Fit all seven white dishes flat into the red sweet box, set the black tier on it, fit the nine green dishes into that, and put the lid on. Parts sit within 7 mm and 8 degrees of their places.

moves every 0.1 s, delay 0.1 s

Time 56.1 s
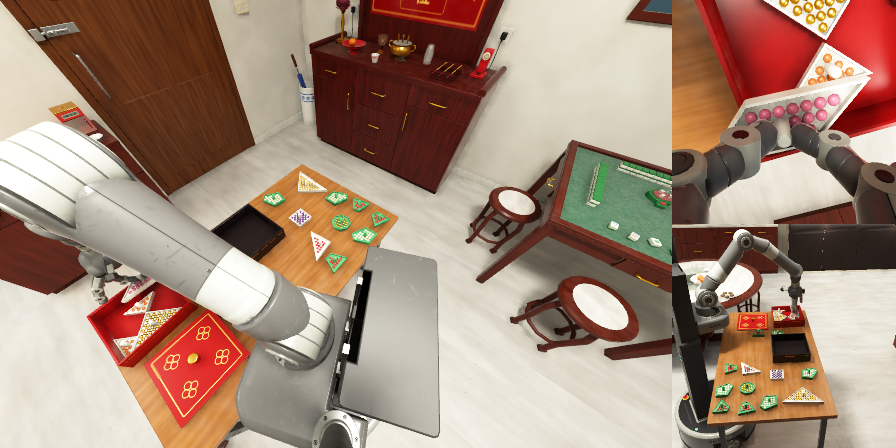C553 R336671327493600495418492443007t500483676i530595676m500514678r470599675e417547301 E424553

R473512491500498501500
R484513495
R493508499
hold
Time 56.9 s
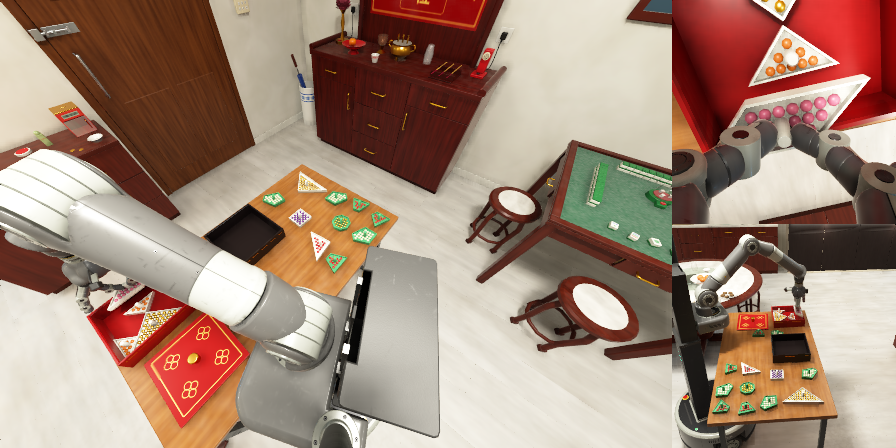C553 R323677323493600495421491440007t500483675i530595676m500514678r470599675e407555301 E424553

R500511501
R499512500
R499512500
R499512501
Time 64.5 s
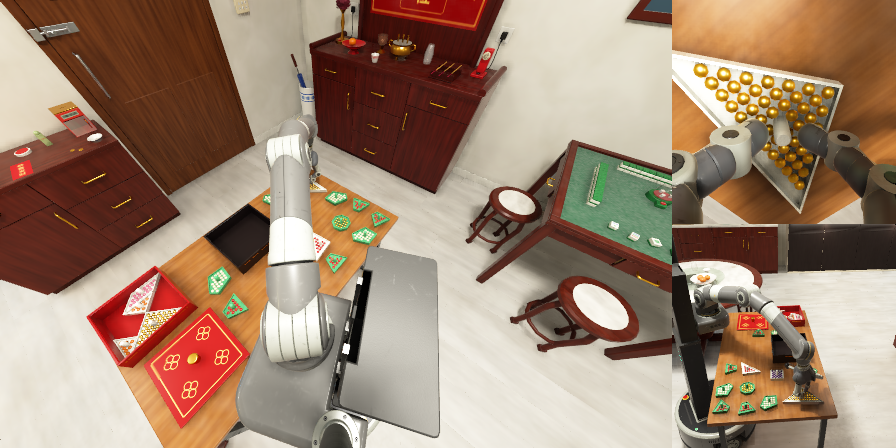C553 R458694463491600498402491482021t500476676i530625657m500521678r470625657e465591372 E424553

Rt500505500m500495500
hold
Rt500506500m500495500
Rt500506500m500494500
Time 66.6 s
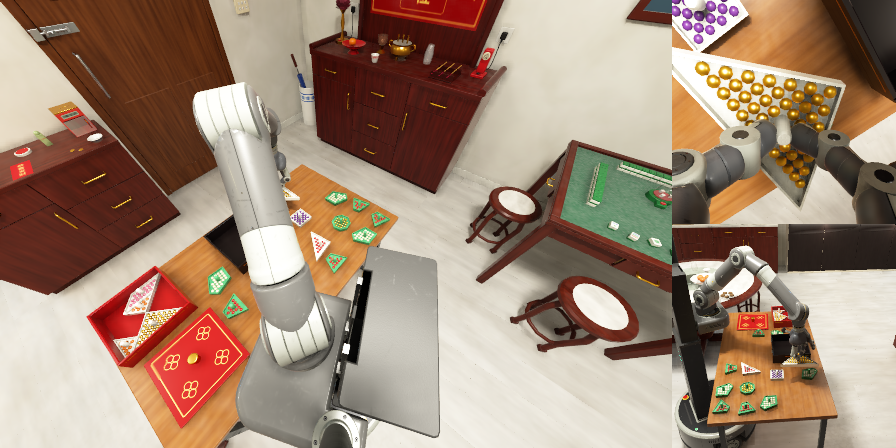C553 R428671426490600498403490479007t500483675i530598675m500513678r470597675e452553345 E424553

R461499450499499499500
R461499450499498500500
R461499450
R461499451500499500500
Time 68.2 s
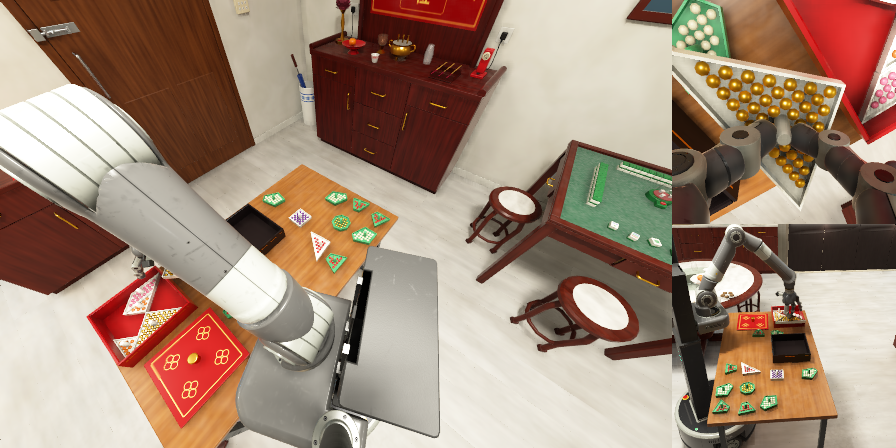C553 R360670341491600497405491472007t500483675i530594676m500513678r470594676e431538302 E424553

R468505459
R474508466499499501500
R482511477
R489512486
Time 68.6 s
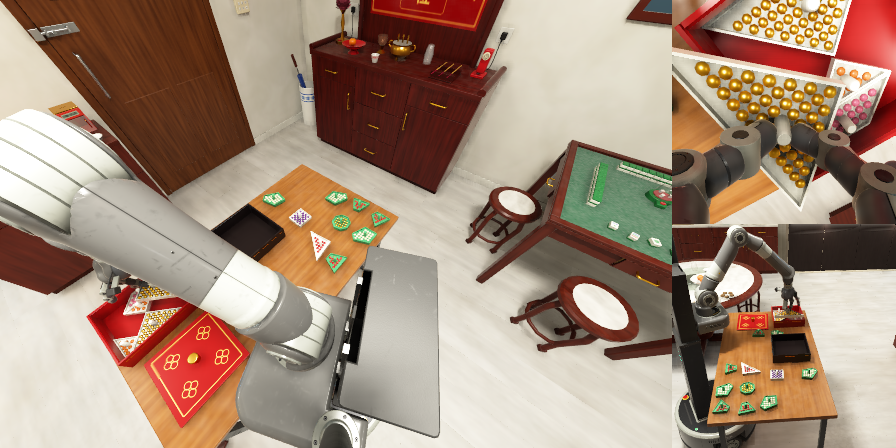C553 R346673323491600497405491471007t500483675i530594676m500513678r470594676e423541296 E424553

R495508493
hold
hold
hold
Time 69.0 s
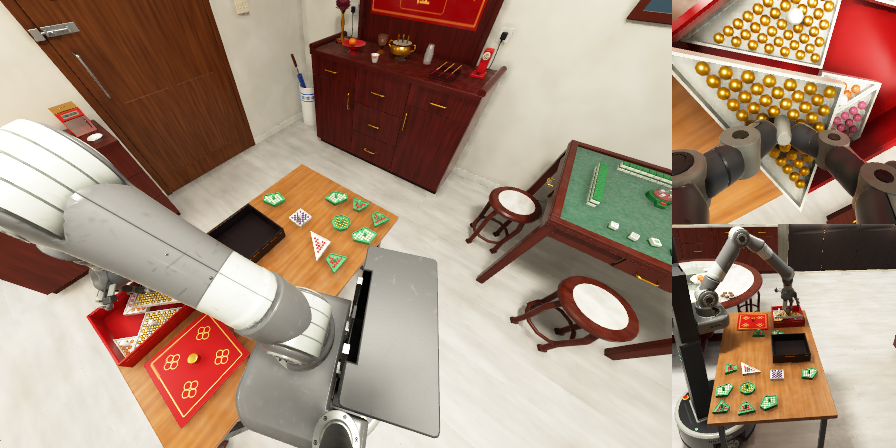C553 R343676319491600497405490470007t500483675i530594676m500513678r470594676e420543295 E424553

R500503500502499500500
R500507500
R500511500
R500512501501500500500
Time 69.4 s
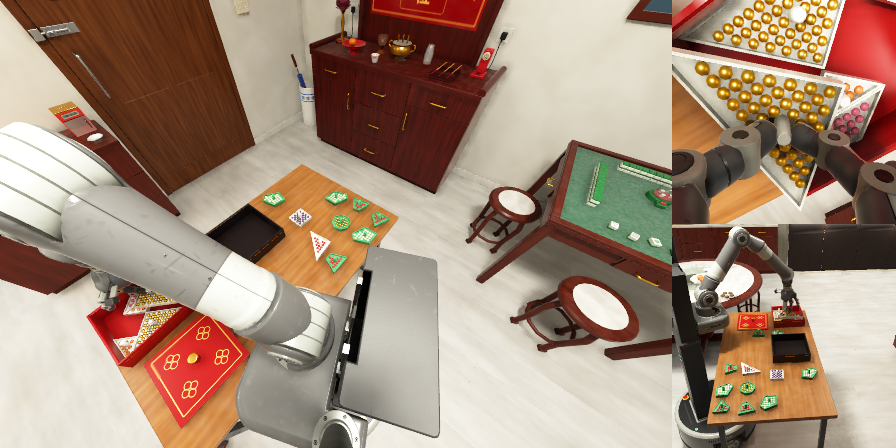C553 R343678319491600498405491469007t500483675i530594676m500513678r470594676e419543295 E424553

R501512502
R501511501
R501511501
R501511501
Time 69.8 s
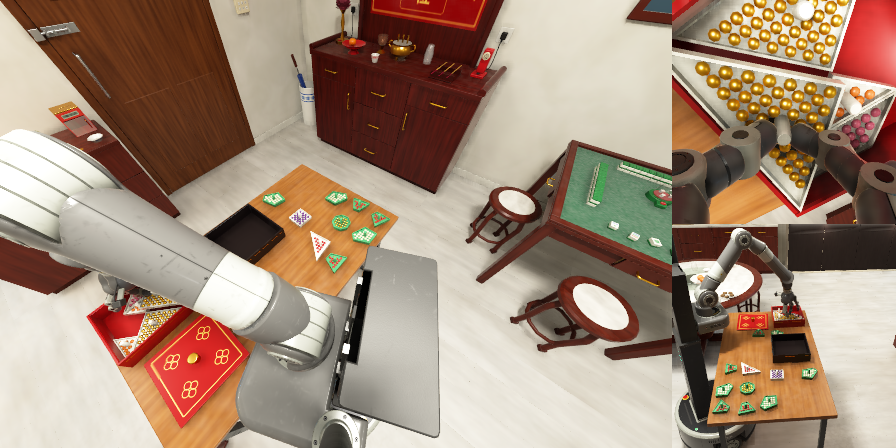C553 R343684319491600499405491469007t500483675i530594676m500513678r470594676e416546296 E424553

R500510501
R500509500
R500509500
R500509500
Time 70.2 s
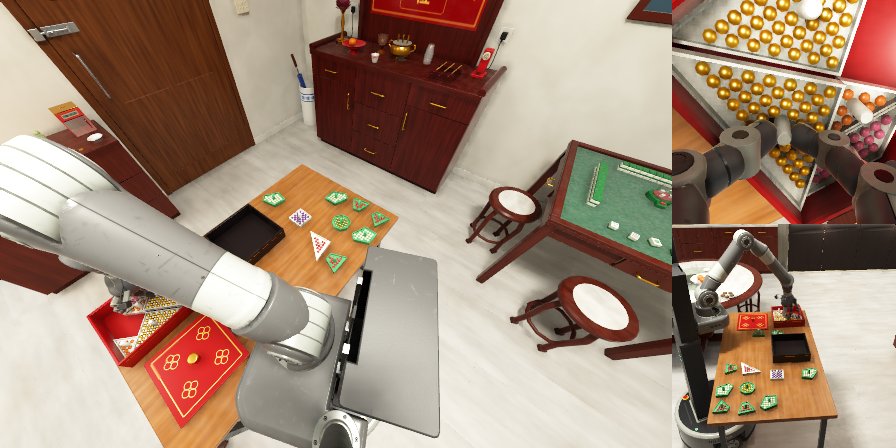C553 R343688319491600499405491469007t500483675i530594676m500513678r470594676e414548297 E424553

R500506500
R500504500
R500503500
R500502500
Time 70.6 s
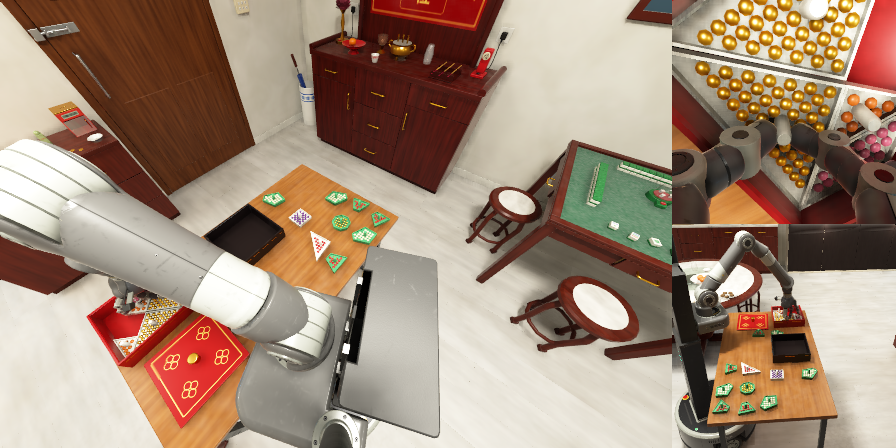C553 R343692319491600499405491469007t500483675i530594676m500513678r470594676e412549297 E424553

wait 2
R500500500t500510496m500485494
Rt500503499m500495498
Rt500499500m500501500
Rt500498500m500502500
Rt500497500m500503500
Rt500496500m500504500
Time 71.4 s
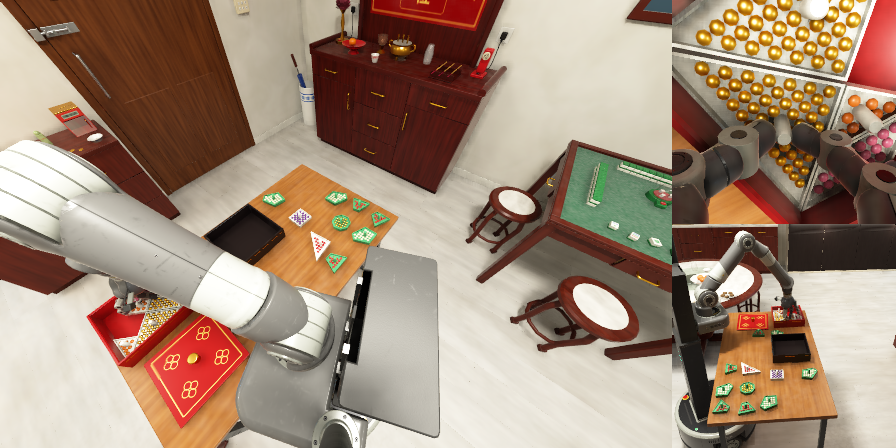C553 R343692319491600499405491469011t500481676i530594676m500516678r470594676e412550297 E424553

Rt500495500i500514493m500505500r500513493
Rt500497500i500517491r500517491
Ri500521488r500522488
Ri500515490r500514491
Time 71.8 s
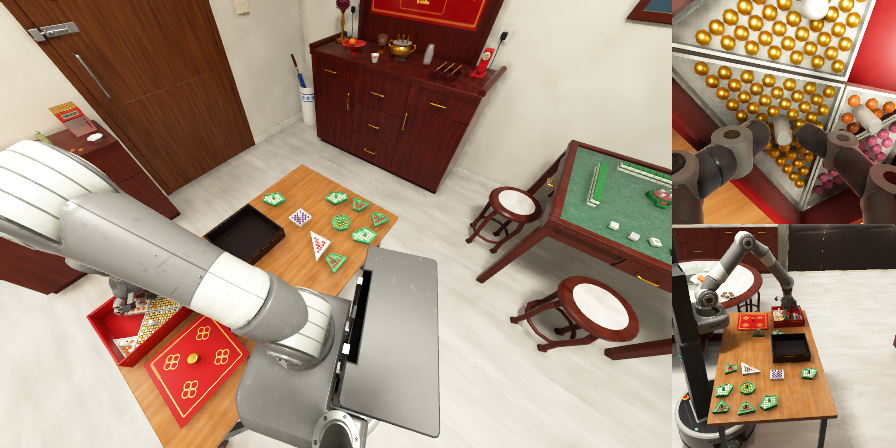C553 R343692319491600499405491469020t500477676i530607669m500520678r470607669e412550297 E424553

R500498500i500512491r500512491
R501487500500501500500i500508493
R504475501500503500500i500506495r500504497
R514466505500512500500r500505496
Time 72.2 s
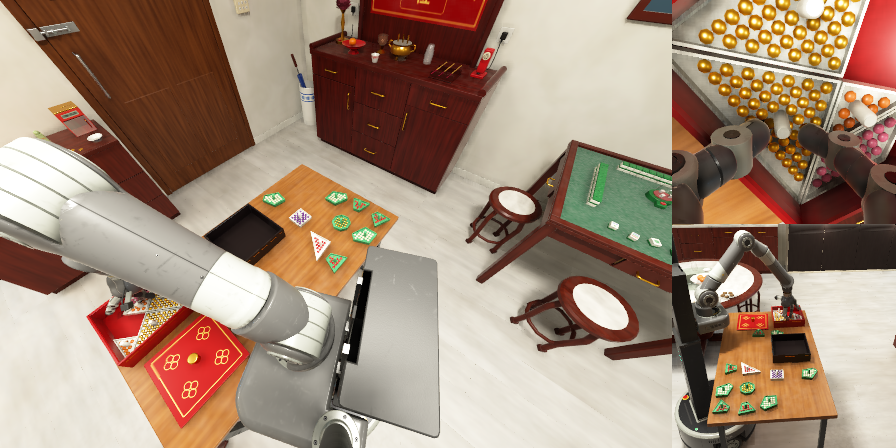C553 R344688319491600499405491470020t500477676i530622659m500521678r470619662e413549297 E424553

R525465510500521500500r500505496
R535472514499526500500r500504496
R540482516499529499500r500503497
R542490517500531499500
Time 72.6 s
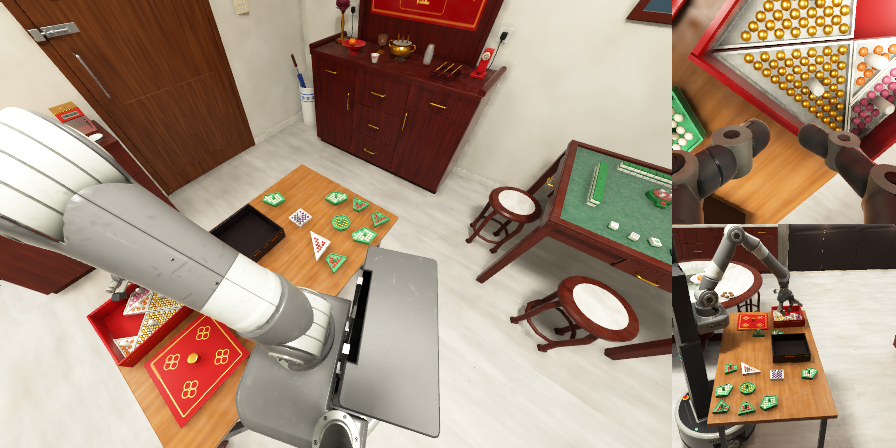C553 R356675325490599502401490503021t500477676i530625657m500521678r470623658e425539293 E424553

R543494518500531499500
R545497518500531500500
R545499519500531500500
R544500518500531499500
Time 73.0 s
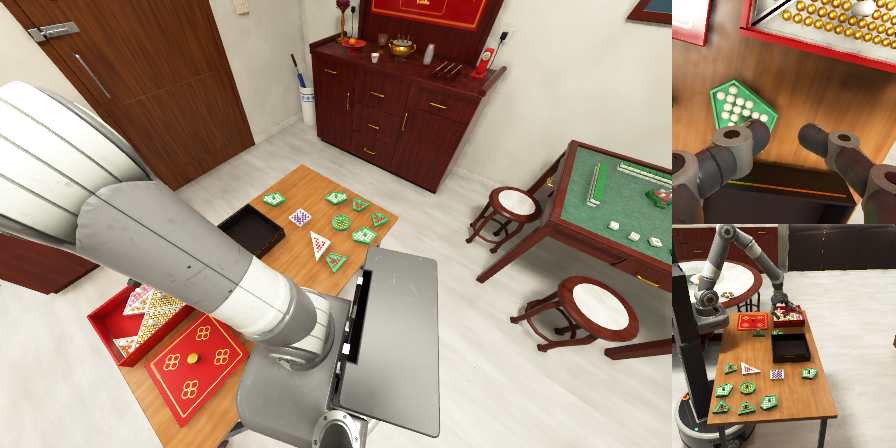C553 R375673332491599506413489549021t500477676i530625657m500521678r470625657e436533290 E424553

R543500518500530499500
R544501518500530499500
R545500518500531500500
R544500518500531500500
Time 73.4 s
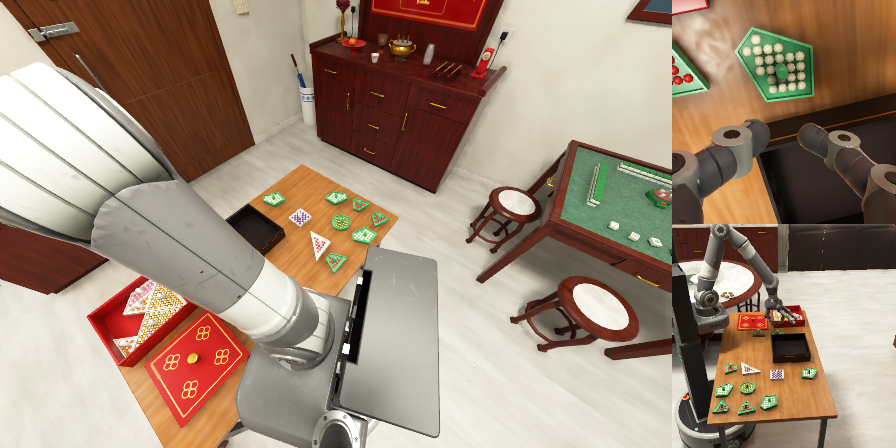C553 R395673340495600508445490583021t500477676i530625657m500521678r470625657e443530289 E424553

R544500519500530499500
R544501519501530499500
R543500519501531499500
R544500518500531499500e503499501
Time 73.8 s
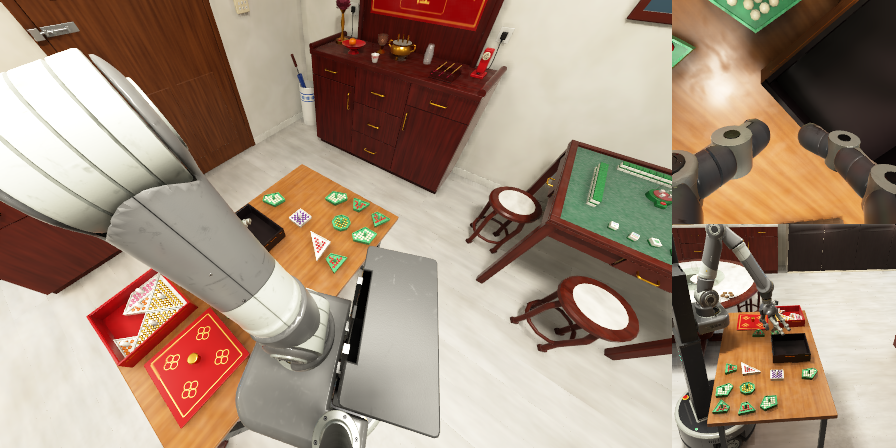C553 R414673348499599510489490599021t500477676i530625657m500521678r470625657e450528289 E424553

R544500519500530499500
R543501519501530499500
R544500519501531499500
R544500519501531499500
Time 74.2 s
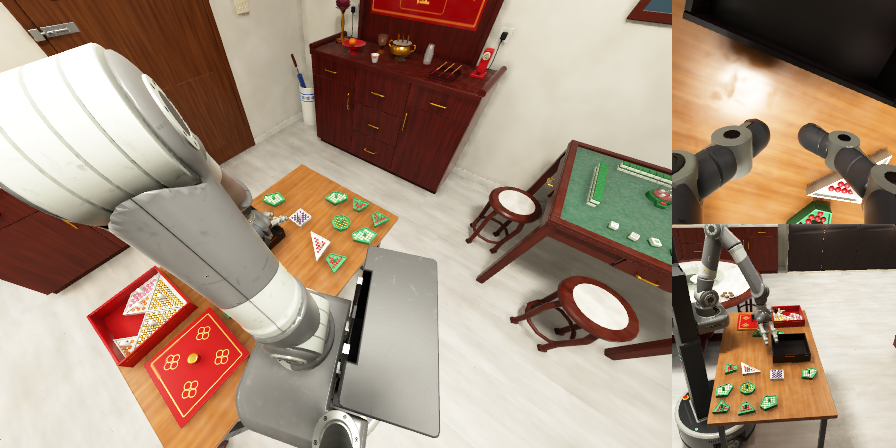C553 R434673356503599509536490593021t500477676i530625657m500521678r470625657e452527291 E424553

R544500519500530499500
R544501519500530499500
R544501520501531499500
R544502519501531499500
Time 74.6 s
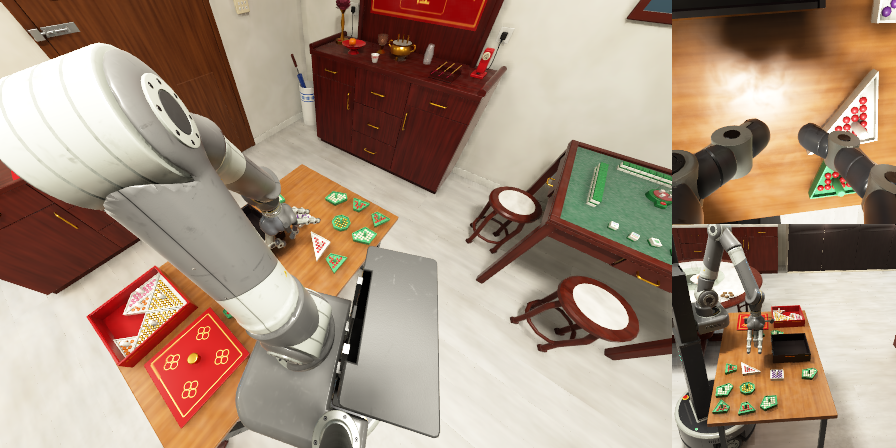C553 R453673365507600506575490566021t500477676i530625657m500521678r470625657e450528295 E424553

R544503518500529499500
R542506518500525499500
R537508516501520499500
R528511512501513499500
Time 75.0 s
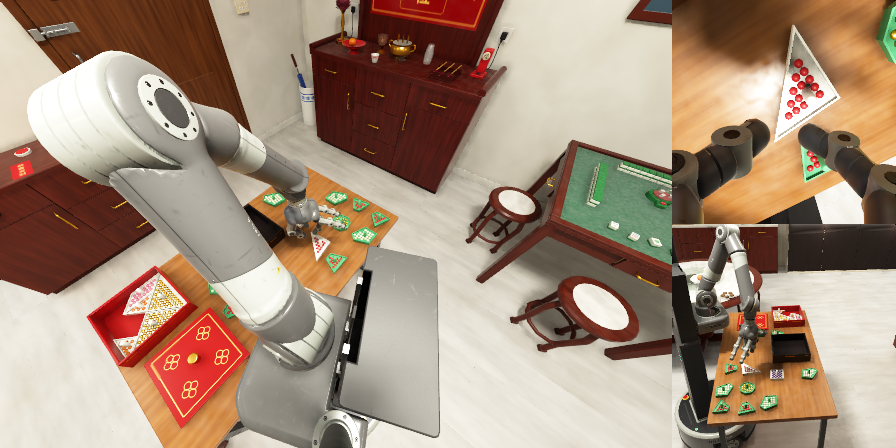C553 R472675372510599503595490529021t500477676i530625657m500521678r470625657e444533305 E424553

R518513507501506499500
R508509504
hold
hold
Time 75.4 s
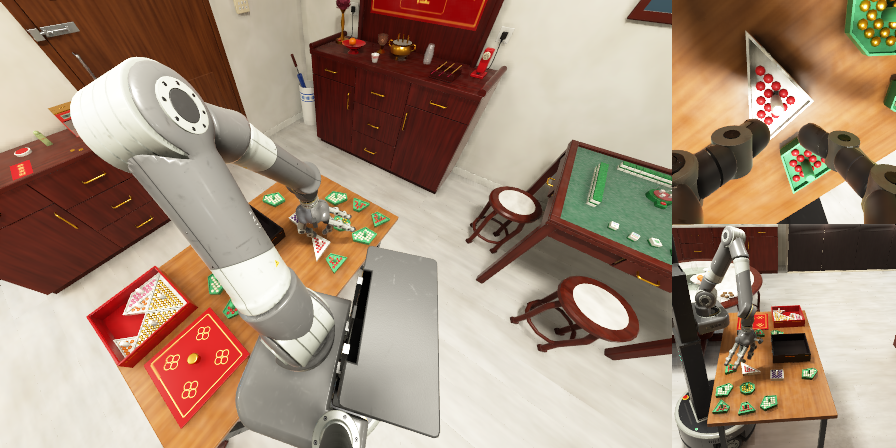C553 R479679375511599502597489521021t500477676i530625657m500521678r470625657e442537314 E424553

hold
R500509500
R501519500
R501524500
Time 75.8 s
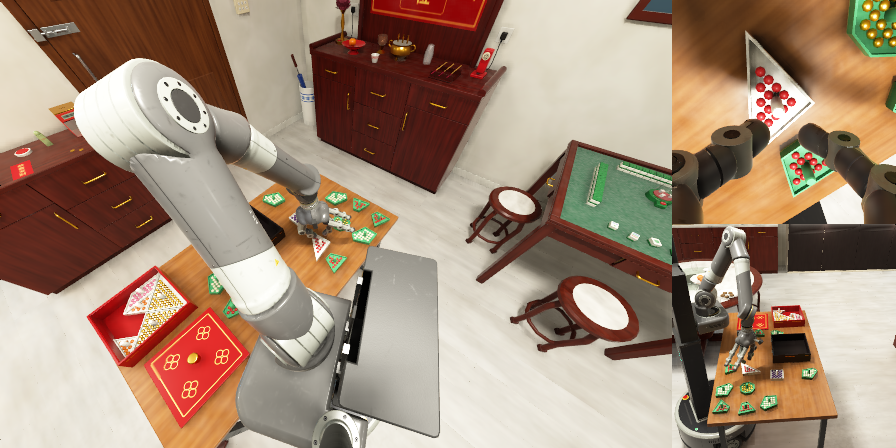C553 R479682375511599503597488521021t500477676i530625657m500521678r470625657e442537316 E424553

R500524500
R500520500500500500500
R500514500
R500507500
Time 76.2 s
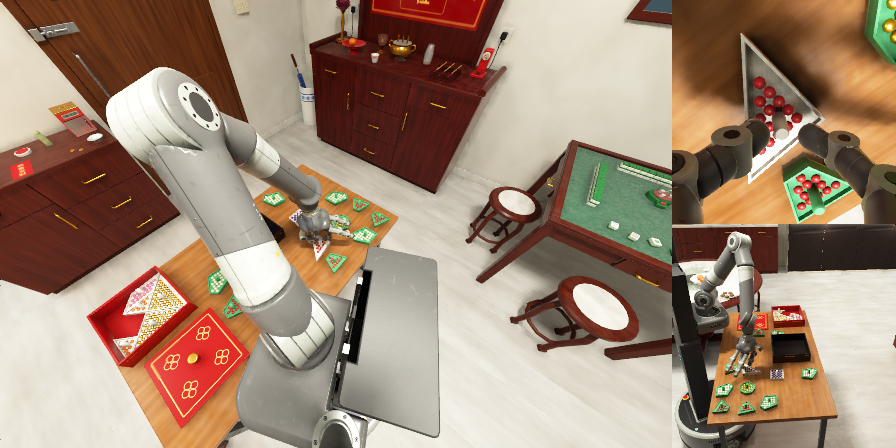C553 R479691375511599502597488521021t500477676i530625657m500521678r470625657e441542324 E424553

hold
hold
hold
Rt500504500m500496500
Rt500505500m500495500
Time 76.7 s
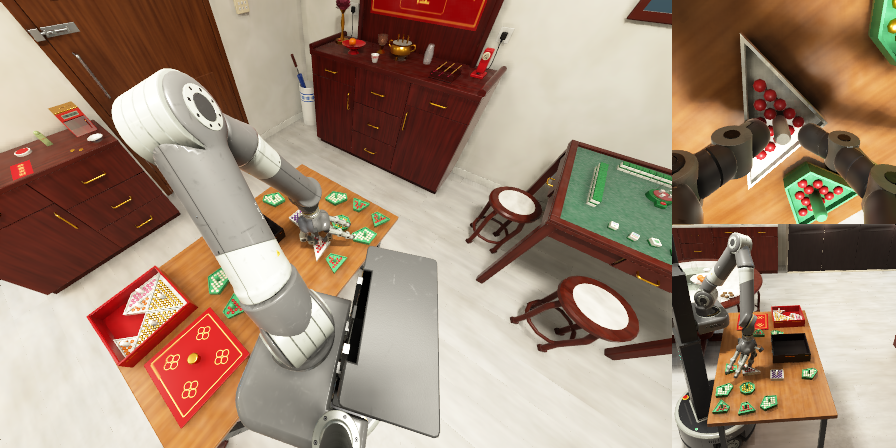C553 R479693375511599502597488521021t500477676i530625657m500521678r470625657e441543326 E424553

hold
Rt500505500m500495500
Rt500505500m500495500
Rt500501500m500499500
Rt500504498i500498502m500494497r500498502
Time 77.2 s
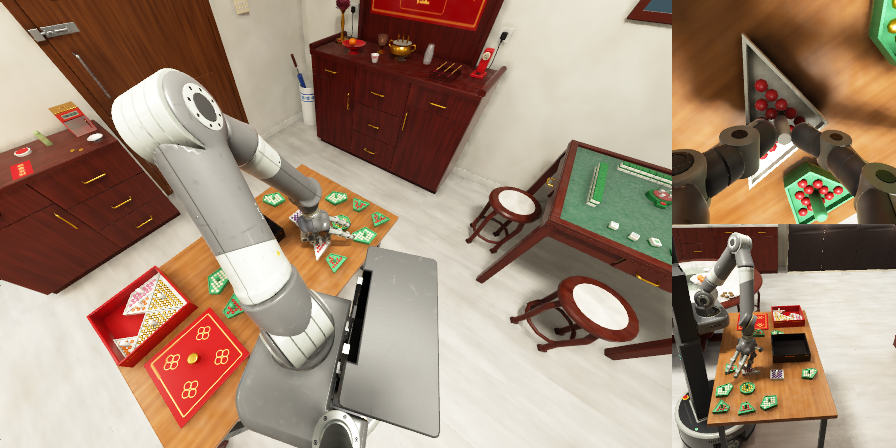C553 R479693375511599502597488521010t500482676i530625657m500516679r470625657e441543326 E424553

Rt500508496i500493506m500487494r500493506
R500498500t500512495i500493506m500482492
R499487500i500492506r500492506
R497474499500498500500i500492506m500483493r500492506
R489464495500492500500i500492506r500492506
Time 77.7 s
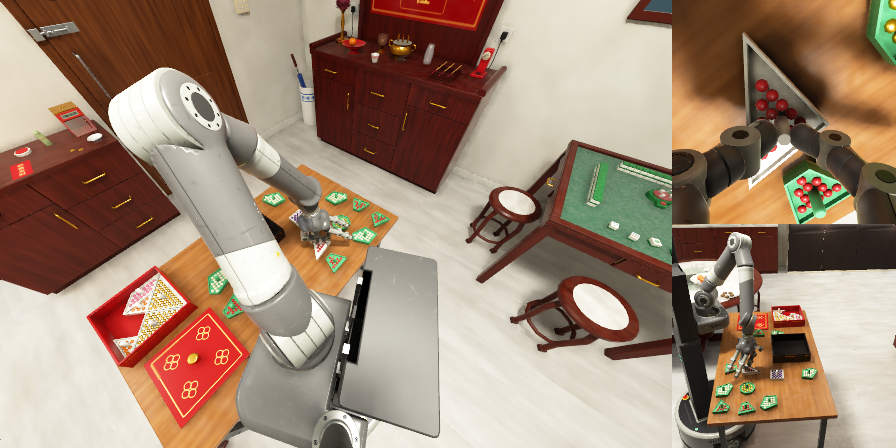C553 R479690375511599502597488521007t500483675i530618663m500514677r470618663e441542324 E424553

R479460491500486500500i500492505r500492505e520473454
R466465484499479500500i500492505r500492505e535471453
R456473479499473500500i500492505r500492505e540477457
R448483478500471499500i500492505r500492505e530485466
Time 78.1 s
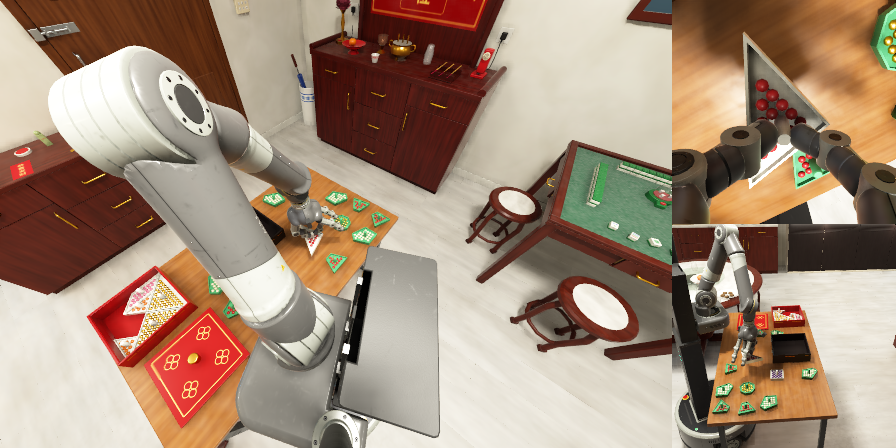C553 R470675371510599505591489540007t500484675i530608670m500514677r470608669e450531305 E424553

R443491476500470499500i500492504r500492504e518492476
R441496475499469500500e509496483
R442499475499469500500
R442500475499469500500i500496502r500496502
